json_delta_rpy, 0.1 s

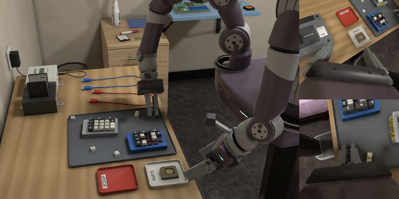R 352 -217 29, 8 60 -80, 99 -12 0, 14. L 367 219 138, 49 -47 -73, -72 -70 -3, 94. Base. Camera 716 924 791, -25 -82 -51, -95 30 0

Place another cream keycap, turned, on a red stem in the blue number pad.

{"right": {"grip": 0.12}}
